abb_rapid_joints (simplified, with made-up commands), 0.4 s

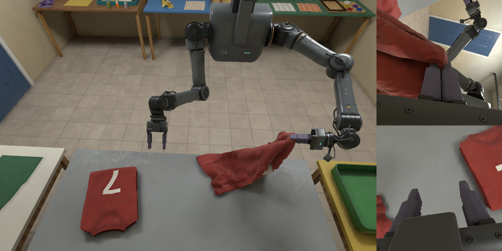R joints 29 -11 34 102 -5 -83 -31, 633 -400 1097, 70 0 -71, 0 -100 0, 60. L joints 89 42 -117 55 -9 87 -30, 599 232 1163, -22 -93 -28, -6 -28 96, 6. Torso joints 535. Base. Camera 1201 -210 1937, -64 -4 -76, -6 100 0
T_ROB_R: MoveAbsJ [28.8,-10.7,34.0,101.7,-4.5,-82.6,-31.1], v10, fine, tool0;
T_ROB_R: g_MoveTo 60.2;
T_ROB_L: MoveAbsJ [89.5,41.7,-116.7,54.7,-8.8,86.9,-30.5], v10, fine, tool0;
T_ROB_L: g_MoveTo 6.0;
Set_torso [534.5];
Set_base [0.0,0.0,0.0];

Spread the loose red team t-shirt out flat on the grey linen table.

T_ROB_R: MoveAbsJ [28.8,-10.7,33.9,101.7,-4.5,-82.6,-31.0], v10, fine, tool0;
T_ROB_L: MoveAbsJ [86.2,42.9,-118.1,50.9,-6.8,87.5,-32.7], v150, fine, tool0;
T_ROB_L: g_MoveTo 0.3;
Set_base [-0.1,0.1,0.0];
